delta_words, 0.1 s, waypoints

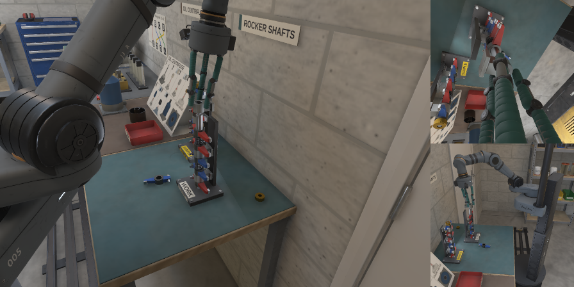R -36 284 704, -15 99 -5, 2 -5 -100, 34. Base. Camera 608, 2 51 86, 100 -3 0

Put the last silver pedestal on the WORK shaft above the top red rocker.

R right 1 down 7 tipright 1 close 6 B500500499
